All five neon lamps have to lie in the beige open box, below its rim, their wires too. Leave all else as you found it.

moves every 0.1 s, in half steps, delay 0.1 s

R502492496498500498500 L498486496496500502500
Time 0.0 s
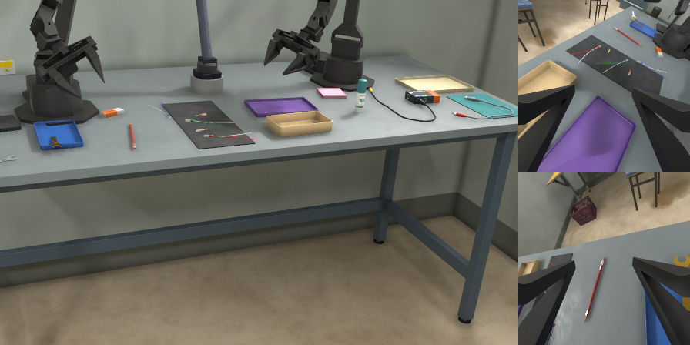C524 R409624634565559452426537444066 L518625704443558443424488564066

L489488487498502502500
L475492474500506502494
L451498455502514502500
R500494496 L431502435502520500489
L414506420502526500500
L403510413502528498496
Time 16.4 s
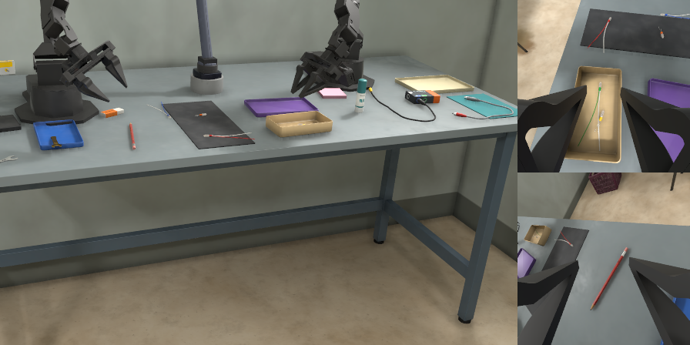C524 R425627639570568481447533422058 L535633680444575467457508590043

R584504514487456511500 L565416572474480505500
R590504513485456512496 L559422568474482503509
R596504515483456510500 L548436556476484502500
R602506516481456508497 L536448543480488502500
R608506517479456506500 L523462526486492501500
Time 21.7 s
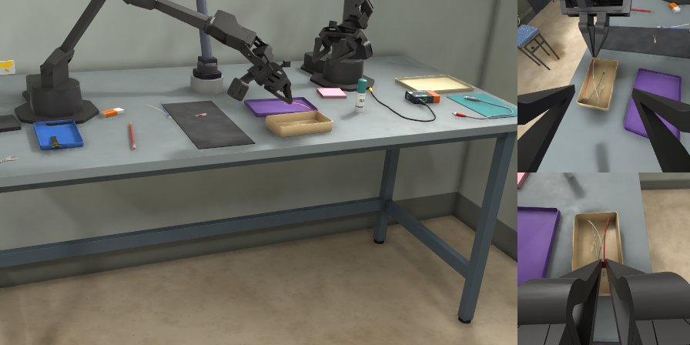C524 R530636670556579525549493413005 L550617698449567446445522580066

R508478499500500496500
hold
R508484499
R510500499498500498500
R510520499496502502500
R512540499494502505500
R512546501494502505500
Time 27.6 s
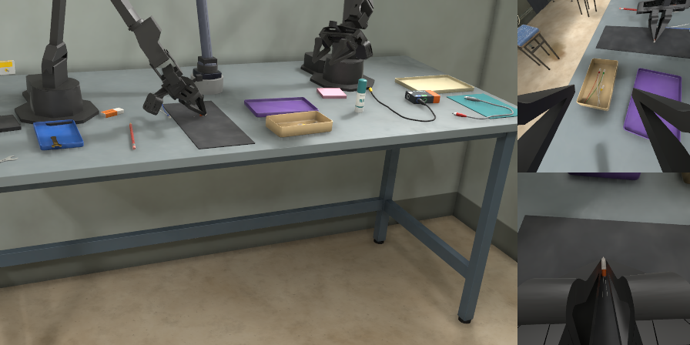C524 R472655690552579531558493419005 L550617698449567446445522580066

R506466495504502500500
R510446497506504501500
R522428496506502499500
R540418494502502500500
R559420490500502502500
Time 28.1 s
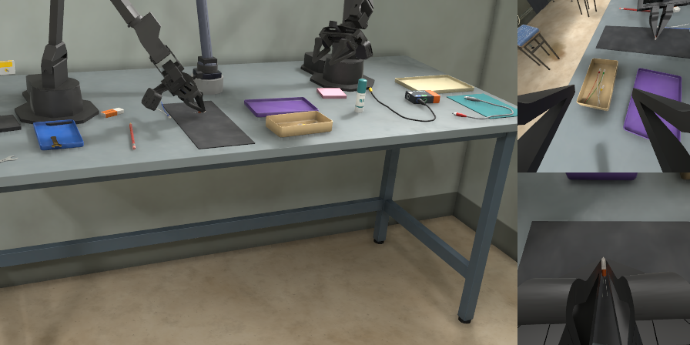C524 R472652690550581532555500416005 L550617698449567446445522580066

R593434485498502500500
R621452482498502498500
R641476480498502496500
R649484479498504496500
R653482479497504492500
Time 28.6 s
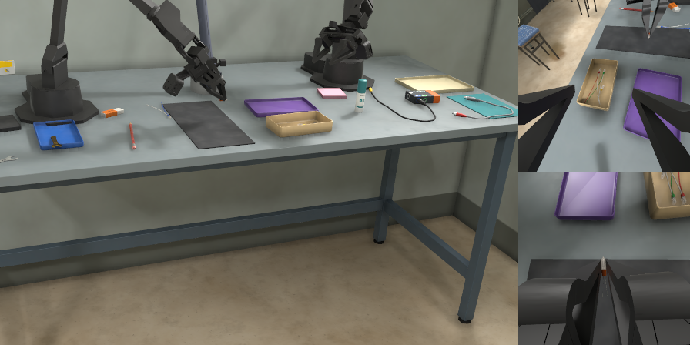C524 R489643687548582531551502414005 L550617698449567446445522580066

R653480479497506490500
R653476481497506488500
R653474481497506488500
R653472483496506484500
R653474483494508484500
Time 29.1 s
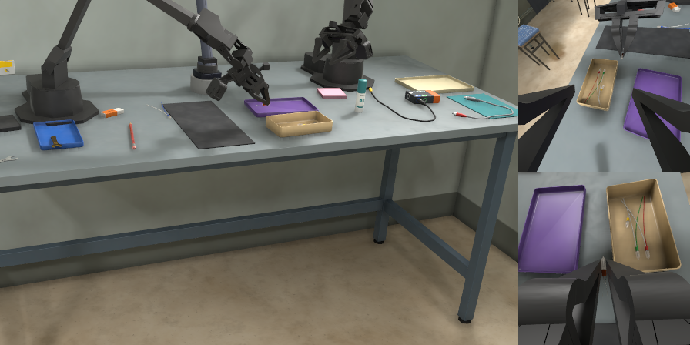C524 R518642682553581528547500412005 L550617698449567446445522580066

R643480484494512484500
R625488486495516488500
R592494491493516493500
R558496492494516497500
R532490497496510498500
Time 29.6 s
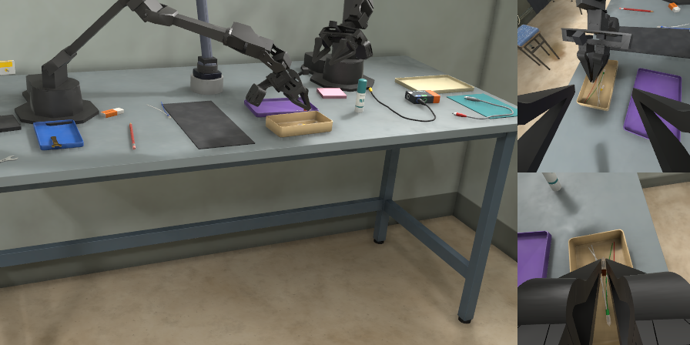C524 R544643678559578520537495407005 L550617698449567446445522580066

hold
hold
hold
R506490501500500496500
R502504502
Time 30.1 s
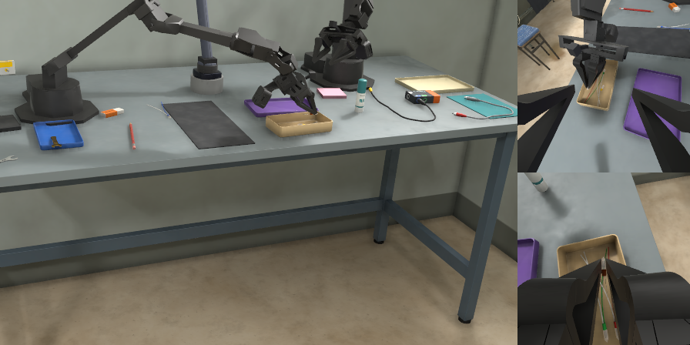C524 R547645678559579516533494406005 L550617698449567446445522580066

R500518502
R498530504500498498500
R500528504
R504522504500500498510
R504508504
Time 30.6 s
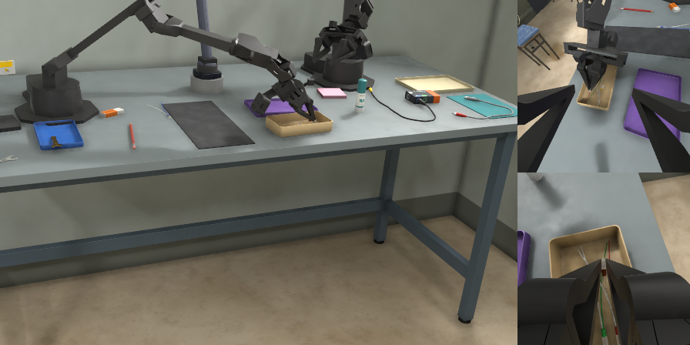C524 R547651678558580516534494406005 L550617698449567446445522580066

R506498503
hold
hold
hold
hold
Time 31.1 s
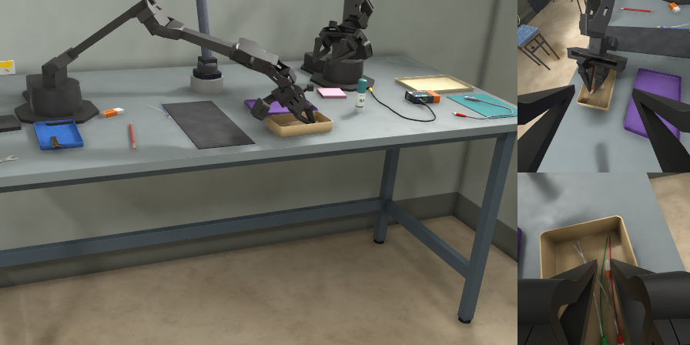C524 R547654678558580516534494406015 L550617698449567446445522580066

hold
R504450500499498492500
R502416498497494490500
R488386497493488491500
R473356495491484491500
R447366493487476495500
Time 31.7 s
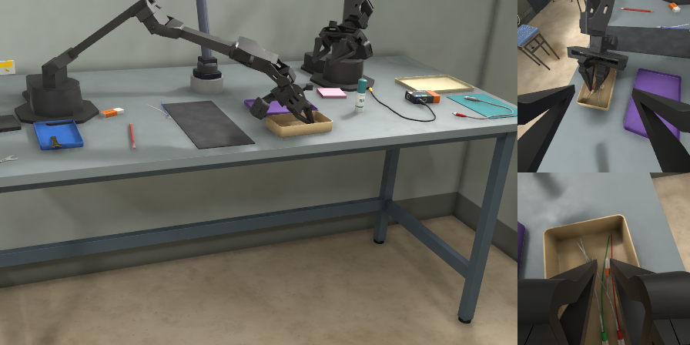C524 R545652678557580516537493407015 L550617698449567446445522580066

R425396495484468502500
R409434497485462508500
R403456500487462511503
R400466504489460511500
R400466506491460509500
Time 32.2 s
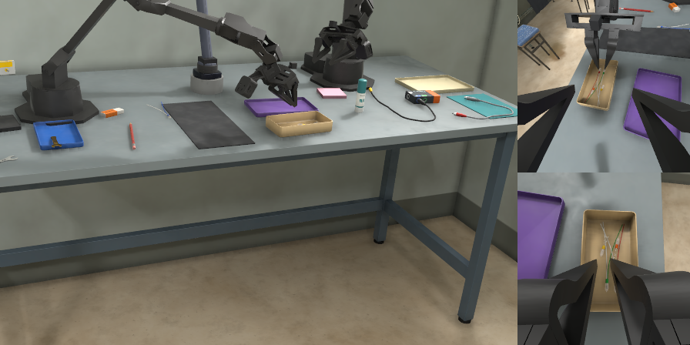C524 R530641678547586520558487420018 L550617698449567446445522580066

R400464506493458507500
R400466508493458507500
R400468506495458507500
R398468508496458504504
R396470508500456504500
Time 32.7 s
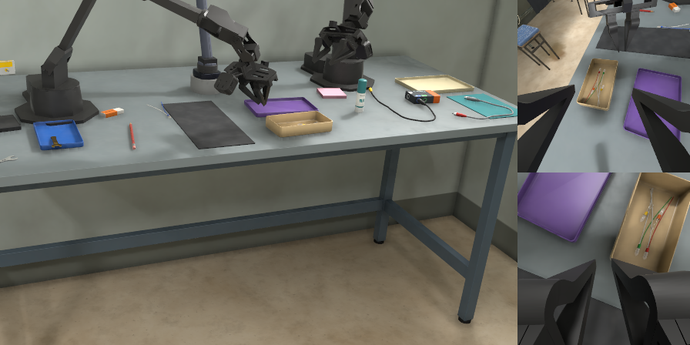C524 R509642679531591527581490442018 L550617698449567446445522580066

R394472509502456504500
R392474509504456504500
R392476509506458501503
R392478509508458501500
R392480509510458501500
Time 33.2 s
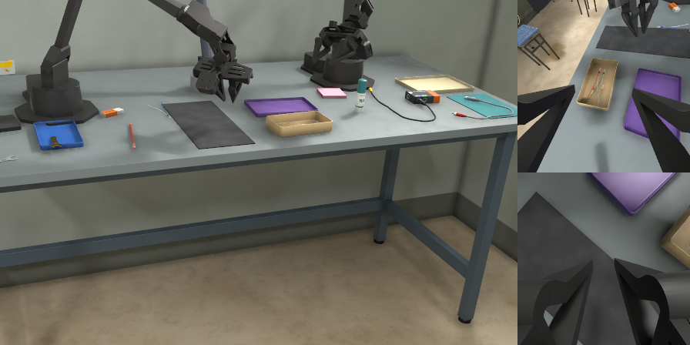C524 R487642681514592536596496472025 L550617698449567446445522580066

R388484509512458501500
R386486509514458501500
R385488512518460498500
R389492511520460498503
R404502510522464496500
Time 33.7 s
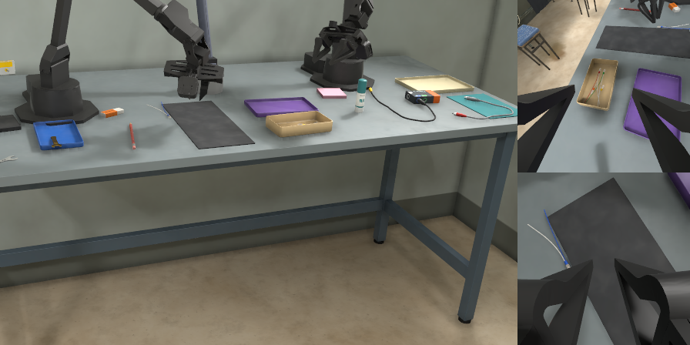C524 R464643684498589546600500504025 L550617698449567446445522580066

R424510508522468496500
R450516505520474494500
R472516503516482494500
R486512503510490497500
hold
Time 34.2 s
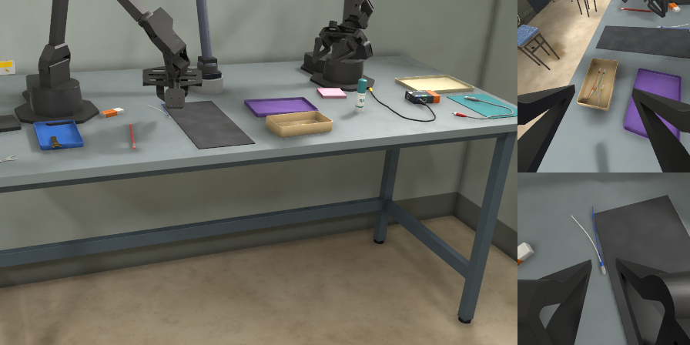C524 R450646685489582556596494527028 L550617698449567446445522580066

hold
hold
R500518504502498500491
R501538506
R503552506
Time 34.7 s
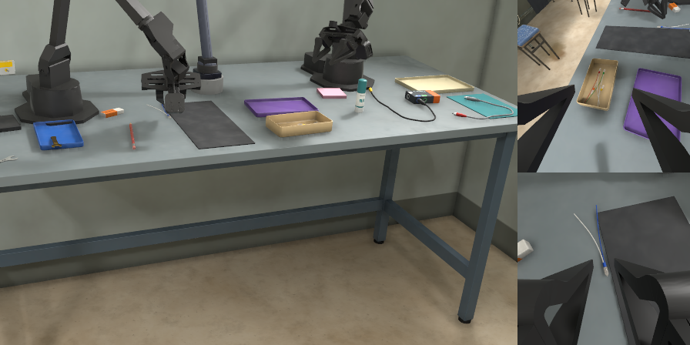C524 R449648685488581557596494529020 L550617698449567446445522580066

R503550506
R502536504
hold
hold
R500504504500500498482
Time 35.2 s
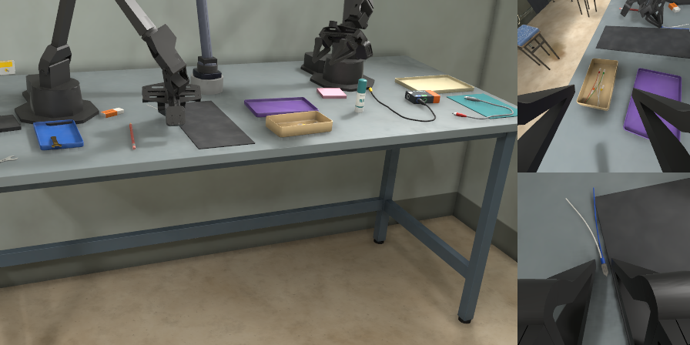C524 R449656685488581558595494529018 L550617698449567446445522580066

hold
hold
hold
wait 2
R496478500498498500500
R500450498498498498500
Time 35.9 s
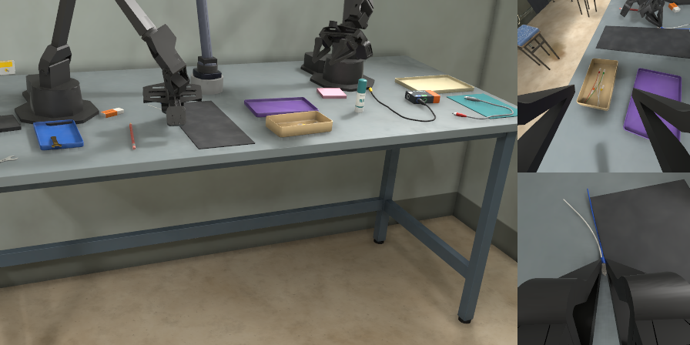C524 R450656686490581558596492528005 L550617698449567446445522580066

R506412497497500494500
R520380494497502488500
R537370490492510485500
R553374487486518485500
R571394483482528486500
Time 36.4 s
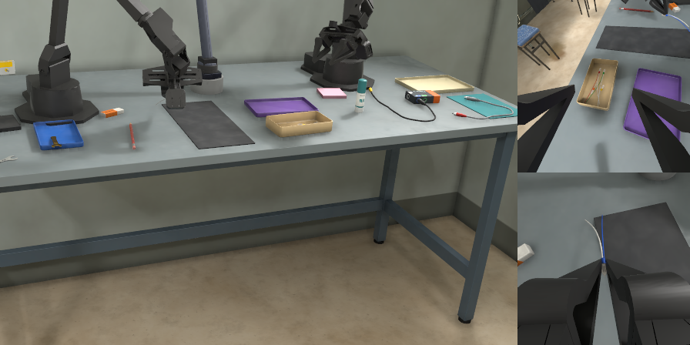C524 R451642685491581557596492527004 L550617698449567446445522580066

R585414484482534486500
R595432485482538486500
R599438484484542483500
R603442482486544483500
R602448480488546485500
